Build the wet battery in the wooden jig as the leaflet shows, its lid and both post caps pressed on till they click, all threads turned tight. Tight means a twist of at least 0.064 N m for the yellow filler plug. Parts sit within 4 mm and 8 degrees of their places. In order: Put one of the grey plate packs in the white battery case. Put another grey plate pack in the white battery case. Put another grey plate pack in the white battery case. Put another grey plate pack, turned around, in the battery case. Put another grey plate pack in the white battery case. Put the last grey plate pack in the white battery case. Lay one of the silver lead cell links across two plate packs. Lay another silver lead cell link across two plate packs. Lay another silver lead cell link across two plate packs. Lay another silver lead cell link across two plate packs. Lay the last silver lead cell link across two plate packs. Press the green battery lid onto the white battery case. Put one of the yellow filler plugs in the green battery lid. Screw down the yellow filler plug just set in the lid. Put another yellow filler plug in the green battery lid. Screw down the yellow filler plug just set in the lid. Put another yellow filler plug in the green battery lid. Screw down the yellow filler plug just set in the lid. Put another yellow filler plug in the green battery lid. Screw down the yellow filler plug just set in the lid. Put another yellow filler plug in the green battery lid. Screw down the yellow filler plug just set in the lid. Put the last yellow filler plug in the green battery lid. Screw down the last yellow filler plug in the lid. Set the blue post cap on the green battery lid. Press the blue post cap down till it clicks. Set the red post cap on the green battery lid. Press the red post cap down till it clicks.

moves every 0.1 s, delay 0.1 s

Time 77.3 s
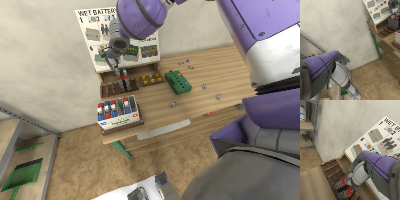C553 R455587365500600499434500575011t515529624i515566625m507543574r490540566e529497321 L381568248500600500546500411096t515512623i521394624m504394625r487393622e403568171 E473553

R499505521501530500500e490521505
R500512515500522500500e489520504
R500510509500513500500e493515503
R500510504500507500500e497513503
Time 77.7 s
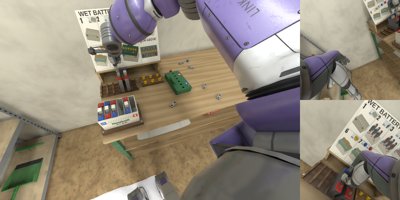C553 R455589373500600500467500595011t515529624i515566625m507543574r490540566e525505323 L381569248500600500546500411096t515512623i521394624m504394625r487393622e403569171 E473553

R500506501
hold
hold
hold
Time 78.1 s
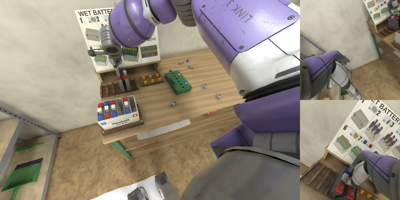C553 R455592374500600500471500596011t515529624i515566625m507543574r490540566e524508324 L381569248500600500546500411096t515512623i521394624m504394625r487393622e403569171 E473553

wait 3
R500506500
R500512500e501511503
R500515500e502515504
R500513501e502513503
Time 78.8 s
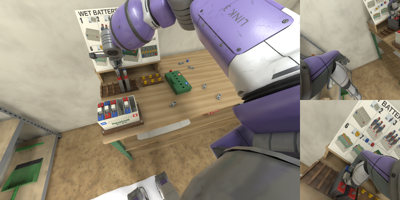C553 R455595373500600500471500596011t515529624i515566625m507543574r490540566e524510324 L381569248500600500546500411096t515512623i521394624m504394625r487393622e403569171 E473553

R500508500
hold
hold
Rt500504499i500496499m500500499r500500499
Rt501508498i501491498m500500497r500500497
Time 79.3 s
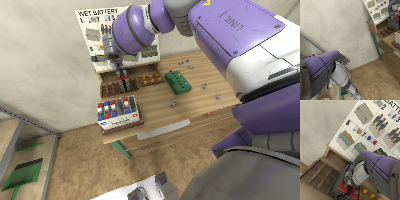C553 R454598374500600500471500596010t515530624i515565625m507543574r490540566e524514325 L381569248500600500546500411096t515512623i521394624m504394625r487393622e403569171 E473553

Rt502515496i503485496
Rt502519494i503482494m500500497r500500497
Rm500500497r500500497
Rt502519493i503482493m500500497
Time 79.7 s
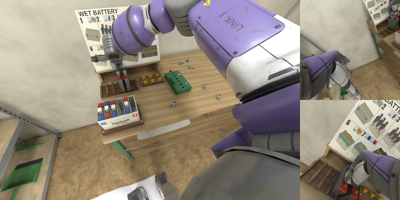C553 R455598373500600500471500596005t515532623i516562625m507543570r490540562e524514325 L381569248500600500546500411096t515512623i521394624m504394625r487393622e403569171 E473553

Rt502520493m500500497r500500497
Ri503482493m500500497r500501497
R500498501m500500497
R500496501e504503502
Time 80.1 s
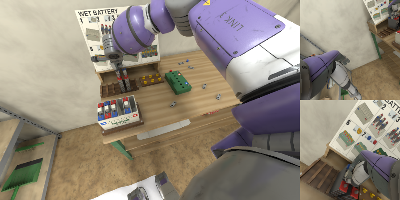C553 R455598373500600500471500596005t515532624i517561625m507543567r490541559e524514325 L381569248500600500546500411096t515512623i521394624m504394625r487393622e403569171 E473553

R500493501m500500497r500501498e507502502
R500491501e505499501
R499491500e503500501
Rt503519493m500502499r500501499e502499500
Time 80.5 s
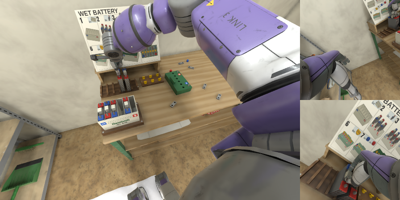C553 R455596374500600500471500596005t515532624i517562625m507543563r490542557e526515326 L381569248500600500546500411096t515512623i521394624m504394625r487393622e403569171 E473553

R500496499
hold
R500496500
hold
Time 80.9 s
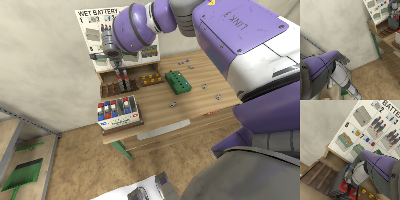C553 R455595373500600500471500596006t516532624i517562625m507545563r490543556e526514326 L381569248500600500546500411096t515512623i521394624m504394625r487393622e403569171 E473553

hold
R500496499
R500493498e504502502
R501487495e509502503
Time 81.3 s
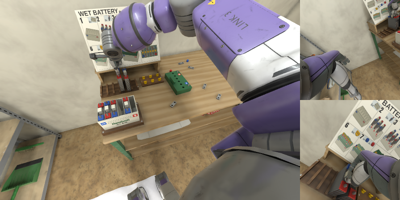C553 R455594373500600500471500596006t516532624i517562625m507545563r490543556e526514326 L381569248500600500546500411096t515512623i521394624m504394625r487393622e403569171 E473553

R503482491e510495502
R503472484e510482499
R505467476e512475497
R507464468e516471495
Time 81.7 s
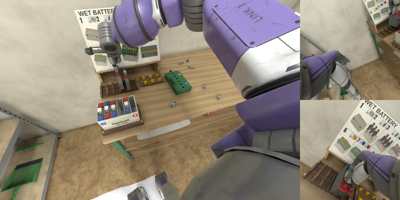C553 R456586368500600500471500596006t516532624i517562625m507545563r490543556e531511326 L381569248500600500546500411096t515512623i521394624m504394625r487393622e403569171 E473553

R508464462e516470493
R508465459e515472492
R509466457e513475492
R509469455e511474489
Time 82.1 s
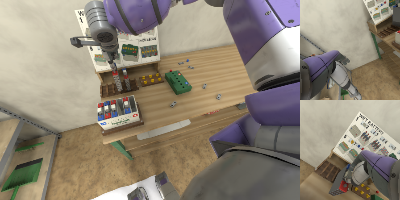C553 R459572352499600501471499596006t516532624i517562625m507545563r490543556e537500323 L381569248500600500546500411096t515512623i521394624m504394625r487393622e403569171 E473553

R510473453e509476489
R510479451e506479489
R510483452e504482490
R510492455e498486491
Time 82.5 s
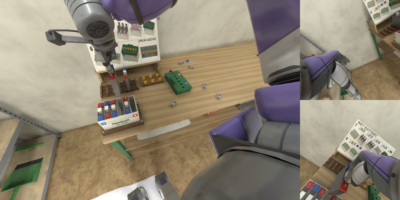C553 R463562332499600501471499596006t516532624i517562625m507545563r490543556e542490319 L381569248500600500546500411096t515512623i521394624m504394625r487393622e403569171 E473553

R508498461e496489493
R506505472e493495496
R504507480e493497497
R502506490e495500499
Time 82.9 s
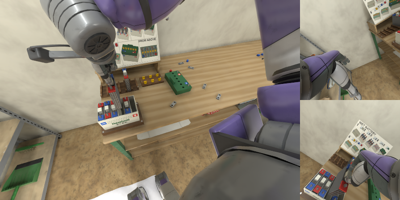C553 R466562318500600500471499596006t516532624i517562625m507545563r490543556e540486317 L381569248500600500546500411096t515512623i521394624m504394625r487393622e403569171 E473553

R501503495
R500499499
hold
hold
